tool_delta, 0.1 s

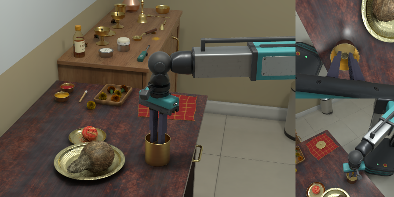R 45 806 1408, 0 100 0, -76 0 66, 21. Camera 885, 1 42 91, 100 -1 0

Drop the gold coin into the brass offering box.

R500500509500500500515
